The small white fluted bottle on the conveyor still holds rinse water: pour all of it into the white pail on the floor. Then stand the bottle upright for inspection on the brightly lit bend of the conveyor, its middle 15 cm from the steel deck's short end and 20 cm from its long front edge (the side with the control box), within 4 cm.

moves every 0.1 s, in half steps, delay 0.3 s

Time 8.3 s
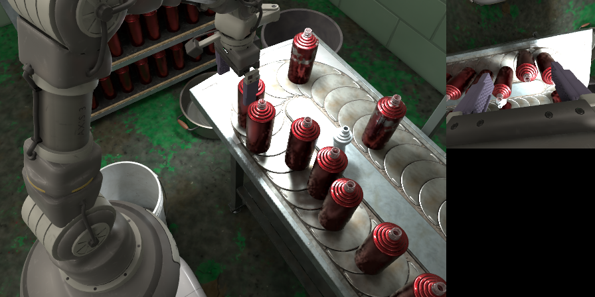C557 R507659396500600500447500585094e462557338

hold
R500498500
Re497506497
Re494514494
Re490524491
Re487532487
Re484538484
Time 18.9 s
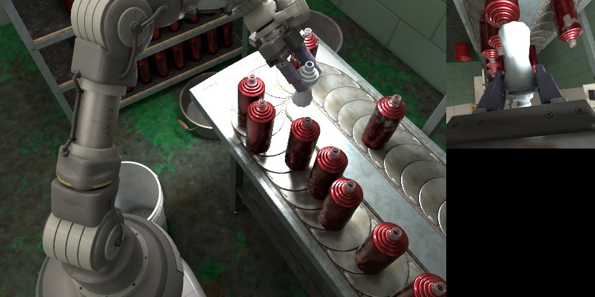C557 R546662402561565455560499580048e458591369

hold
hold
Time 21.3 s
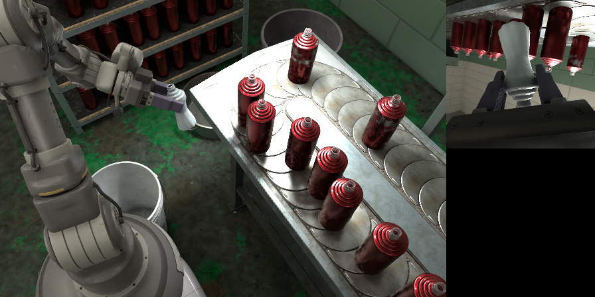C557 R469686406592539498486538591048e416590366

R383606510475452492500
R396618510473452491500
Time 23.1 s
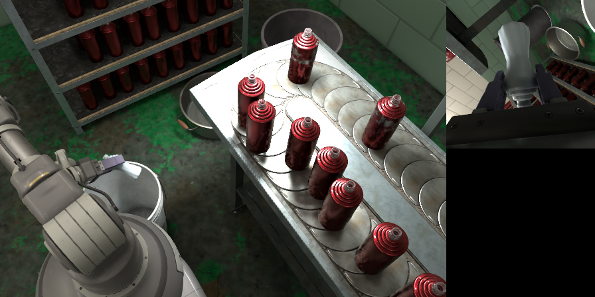C557 R414767411570538561448586506048e373661376

R506556502465480459500
R508556502465480459500
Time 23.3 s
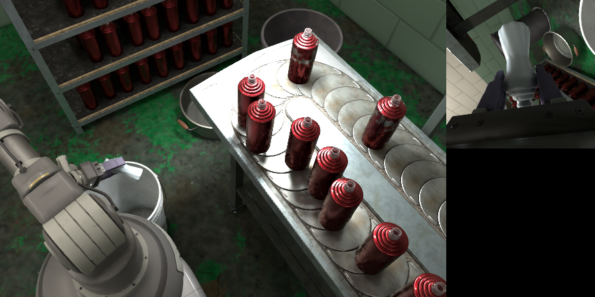C557 R414771411570536561457590496048e373667375

R508552502465482459500
R506546502467482460500
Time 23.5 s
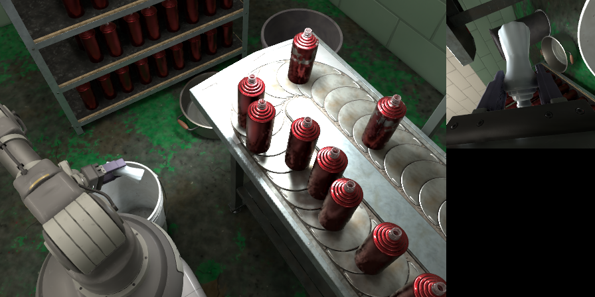C557 R415776411571534562468593485048e373672375

R503540503468484458500
R501528503468486456500
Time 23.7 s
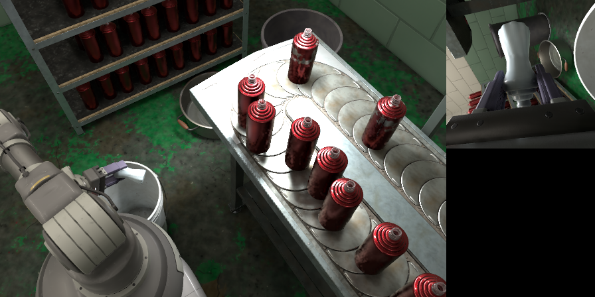C557 R415780411571532562479595476048e373678374

R499514504471490455500
R497502503471494453500
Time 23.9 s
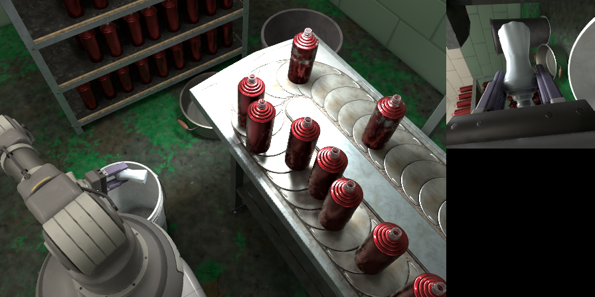C557 R416783412572530563490594467048e374682373

R495492503474496451500
R492486504474496450500
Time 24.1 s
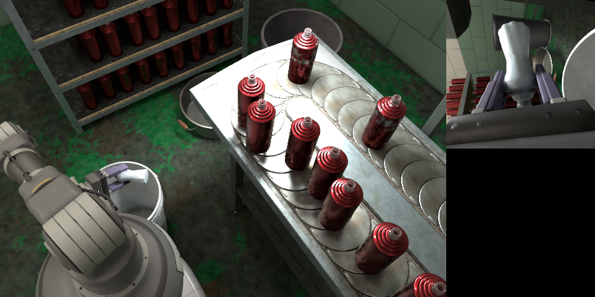C557 R416786412573525563505591458048e374686372

R492482504475496448500
R492480504477496448500
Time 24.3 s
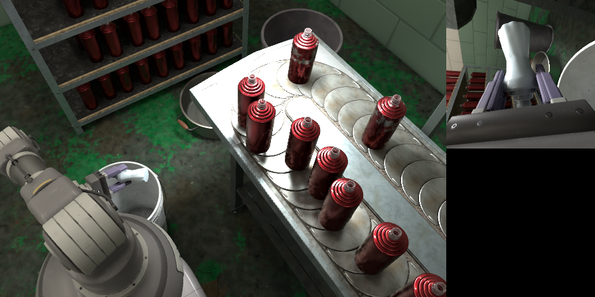C557 R416786412575522563514587453048e375689371

R492480504477496448500
R492480504477496448500
